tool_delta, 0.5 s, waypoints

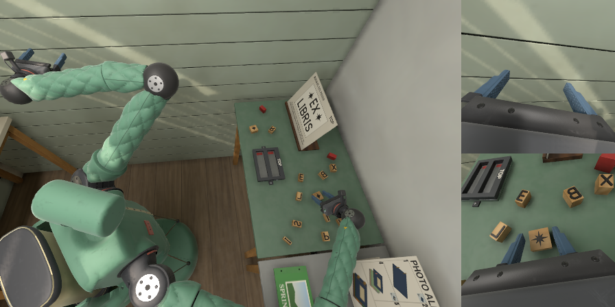R 493 1053 315, -29 67 68, 92 0 39, 56. L -703 601 739, 3 7 100, 99 10 -4, 110. Base. Camera 1947, 3 89 46, 100 -4 0

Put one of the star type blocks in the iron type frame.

R497500502500500500460 L500500500500500500500 B500500500
